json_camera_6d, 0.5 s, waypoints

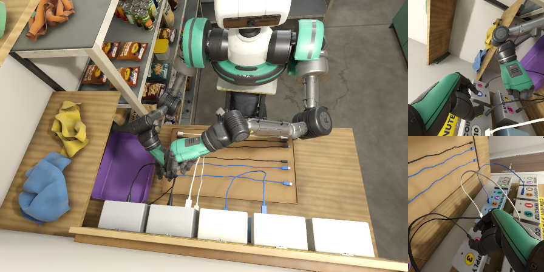R -145 155 805, -20 89 40, 97 22 -1, 9, tips 15 30 125, 15 64 126, 7 43 75, -10 40 66, -22 39 59. L -81 96 626, -31 78 55, 95 22 23, 16, tips 15 -25 125, 15 -69 125, 7 -44 74, -10 -41 65, -21 -39 59. Base. Camera 1034, -14 -41 -90
{"right": {"position": [-0.145, 0.155, 0.805], "rotation": [0.103, -0.391, 0.915, 0.975, 0.222, -0.015], "gripper": 0.009, "thumb": [0.015, 0.030, 0.125], "index": [0.015, 0.064, 0.126], "middle": [0.007, 0.043, 0.075], "ring": [-0.010, 0.040, 0.066], "little": [-0.022, 0.039, 0.059]}, "left": {"position": [-0.081, 0.096, 0.626], "rotation": [-0.063, -0.590, 0.805, 0.949, 0.215, 0.232], "gripper": 0.016, "thumb": [0.015, -0.025, 0.125], "index": [0.015, -0.069, 0.125], "middle": [0.007, -0.044, 0.074], "ring": [-0.010, -0.041, 0.065], "little": [-0.021, -0.039, 0.059]}, "base": [0.000, 0.000, 0.000]}

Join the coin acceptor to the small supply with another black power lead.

{"right": {"position": [-0.135, 0.124, 0.875], "rotation": [0.350, -0.316, 0.882, 0.867, 0.466, -0.177], "gripper": 0.009, "thumb": [0.015, 0.030, 0.125], "index": [0.015, 0.064, 0.126], "middle": [0.007, 0.044, 0.074], "ring": [-0.010, 0.040, 0.066], "little": [-0.021, 0.039, 0.059]}, "left": {"position": [0.060, 0.060, 0.634], "rotation": [0.131, -0.683, 0.719, 0.908, 0.374, 0.189], "gripper": 0.015, "thumb": [0.016, -0.025, 0.124], "index": [0.015, -0.069, 0.126], "middle": [0.007, -0.043, 0.073], "ring": [-0.010, -0.040, 0.066], "little": [-0.021, -0.039, 0.058]}, "base": [0.000, 0.000, 0.000]}
